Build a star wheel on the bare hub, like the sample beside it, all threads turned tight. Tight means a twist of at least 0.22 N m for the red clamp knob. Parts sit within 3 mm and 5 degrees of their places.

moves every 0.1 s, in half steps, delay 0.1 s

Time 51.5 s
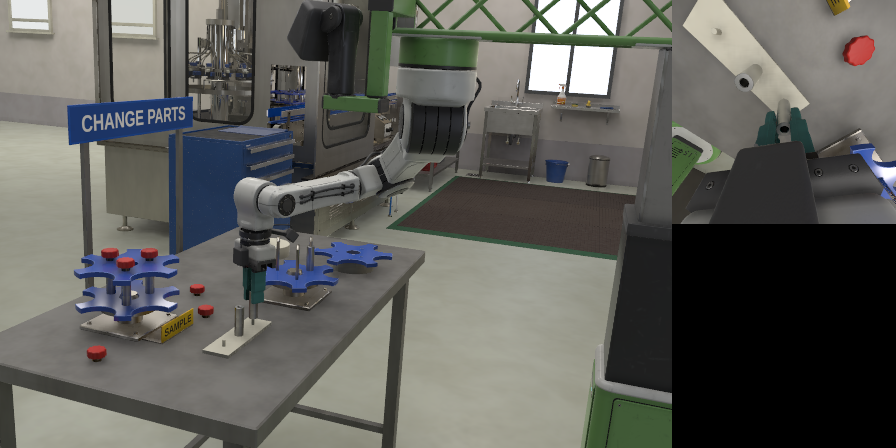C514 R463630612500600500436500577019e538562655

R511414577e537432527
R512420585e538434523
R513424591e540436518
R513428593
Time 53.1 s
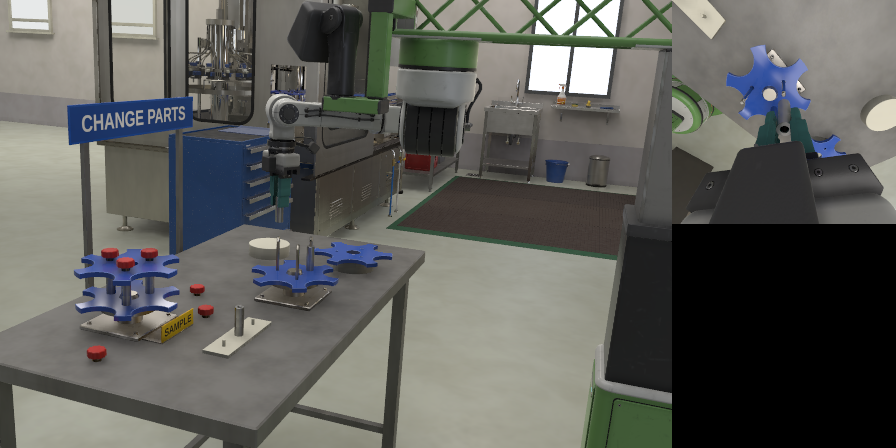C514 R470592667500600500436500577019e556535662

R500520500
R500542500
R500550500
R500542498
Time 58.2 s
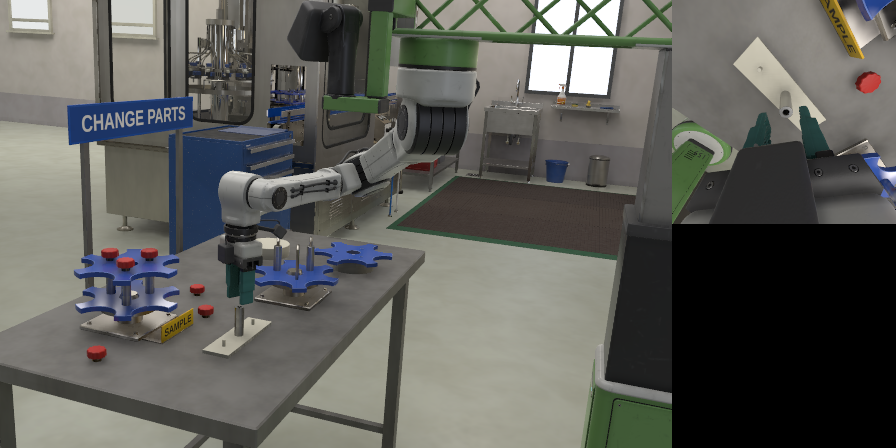C514 R457627594500600500436500577040e522566650

hold
R500524502500500500496
R500546502
R500548502
R500536502
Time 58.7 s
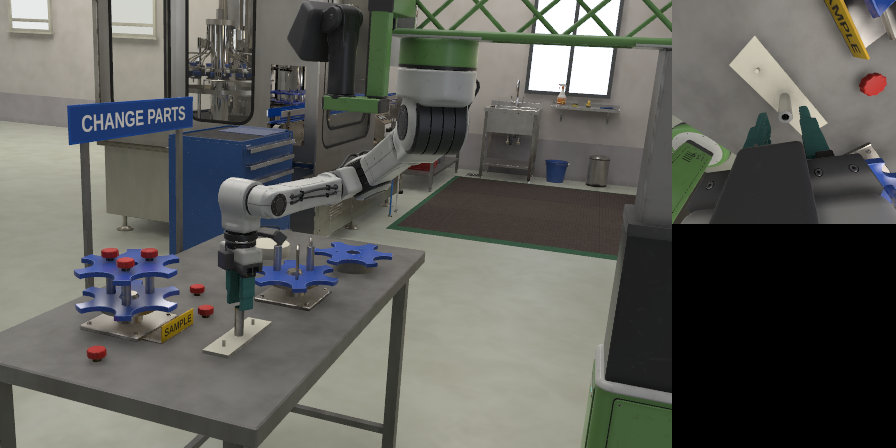C514 R457632594500600500436500577040e523568650

R500520502
R500508500
hold
hold
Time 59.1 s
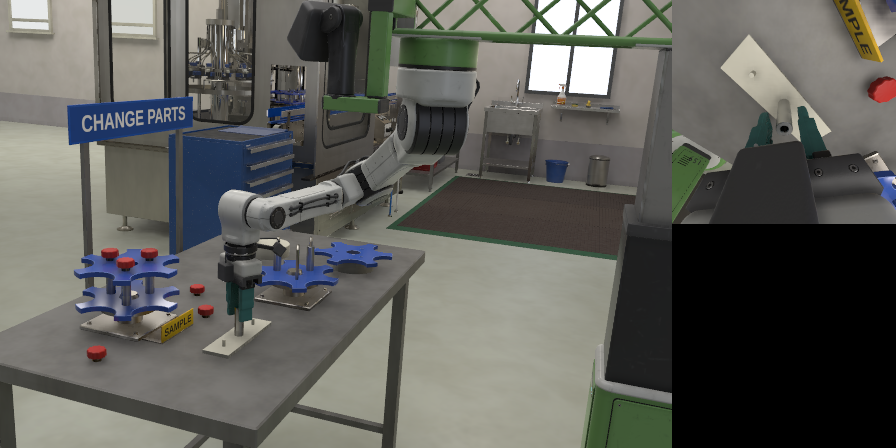C514 R457637595500600500436500577036e524570649

hold
hold
R500498500500500500464
hold
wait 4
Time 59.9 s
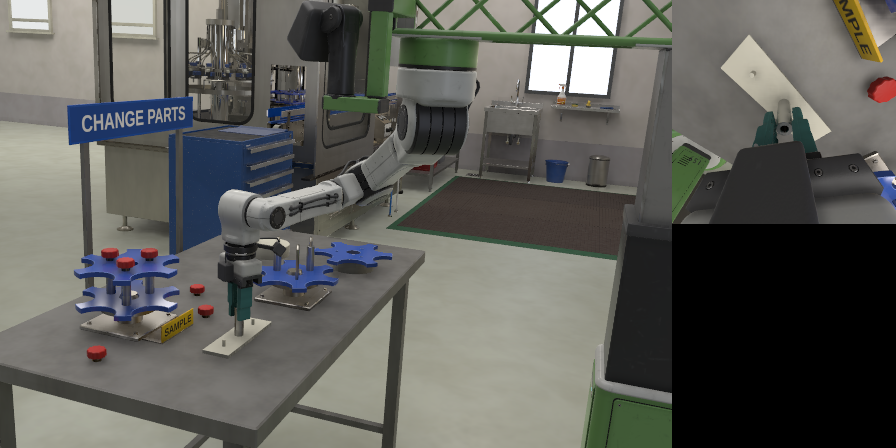C514 R457637595500600500436500577020e524570649

hold
hold
R500490500
R500472500
R507450513
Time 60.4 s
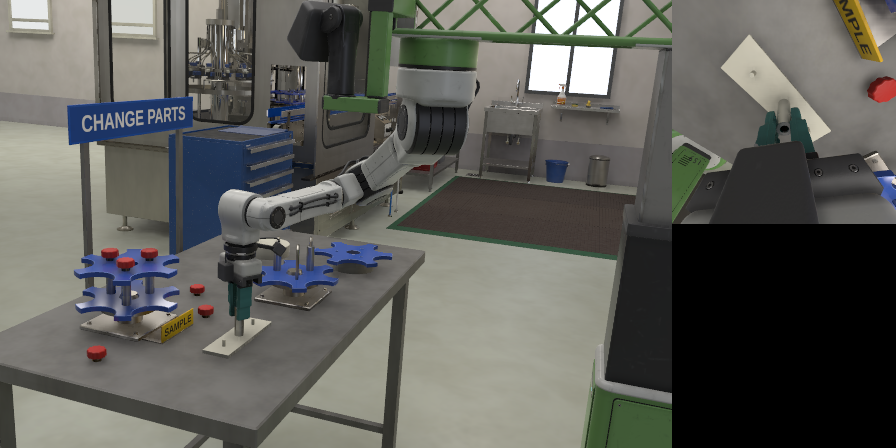C514 R457636595500600500436500577019e523569649

R518434539
R528426560e546444536
R535428571
R537432575
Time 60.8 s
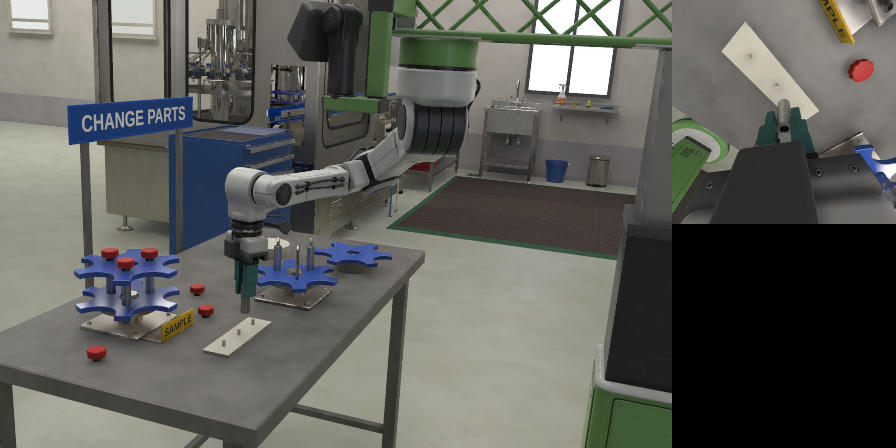C514 R461622604500600500436500577019e532559656

R537434577
R537436577
R538438579
R538440579
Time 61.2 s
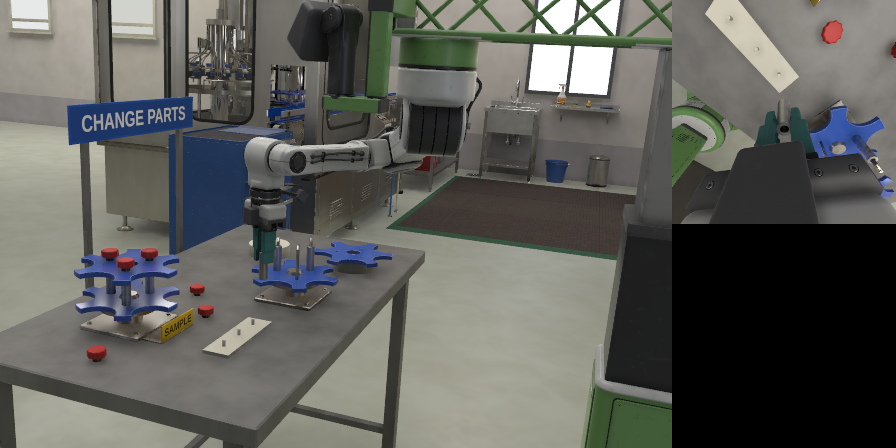C514 R469609620500600500436500577019e547549660

R540440581
R540444581e567448504
R538446581
R535454575
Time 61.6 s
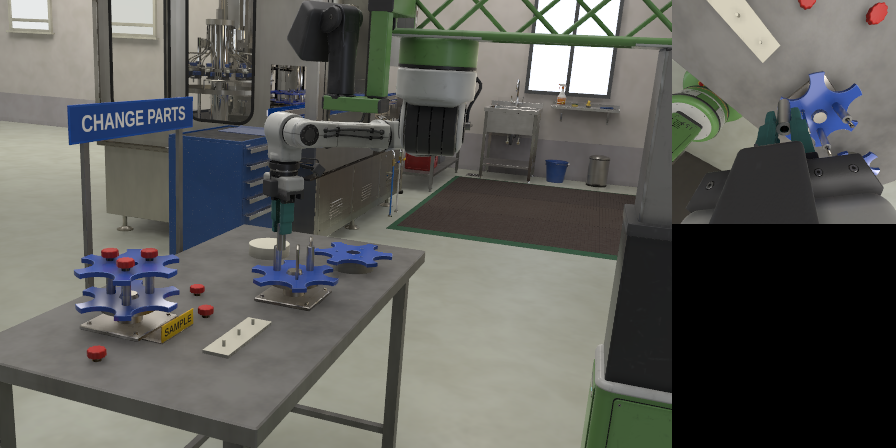C514 R477597637500600499436500577019e561539661

R532466567
R525482552
R517498535
R510506519
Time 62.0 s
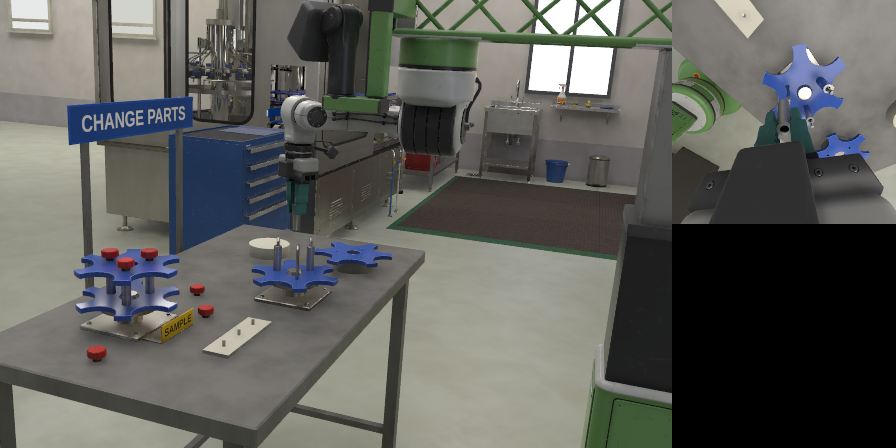C514 R483591649500600499436500577019e568536660

hold
hold
hold
hold
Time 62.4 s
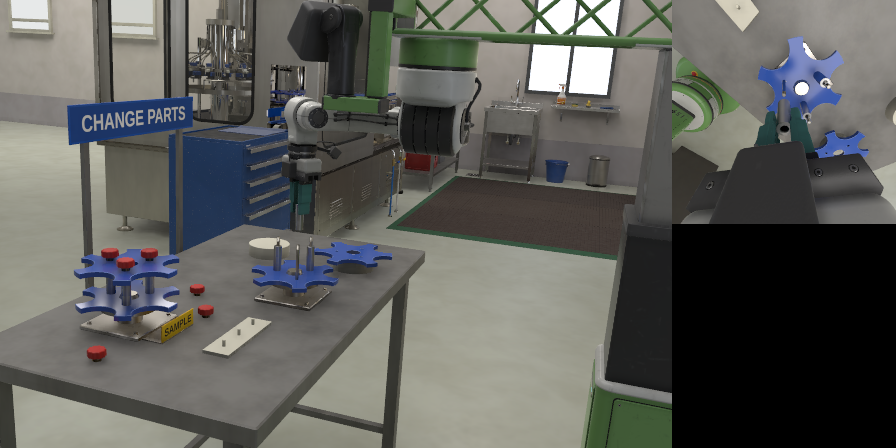C514 R484592651500600500436500577019e569537660

R500522500
R498544500
R498548498
R500540498
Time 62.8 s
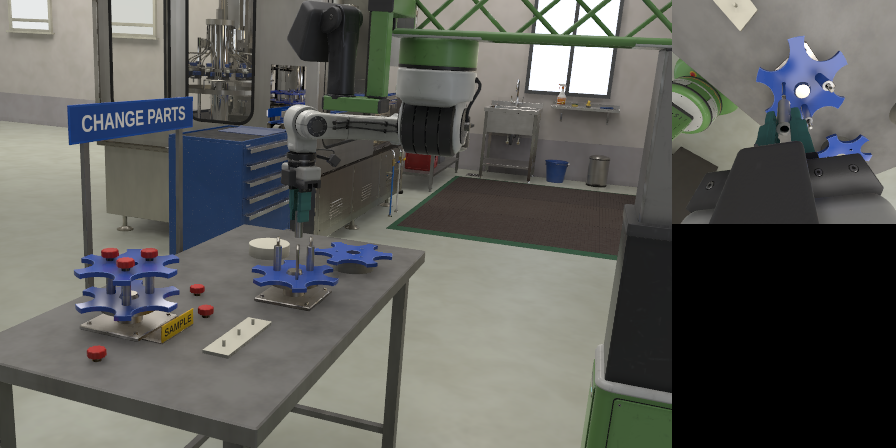C514 R484599651500600499436501577019e569541659

R502534500e502512498
R500530500e500510498
R500518500
hold
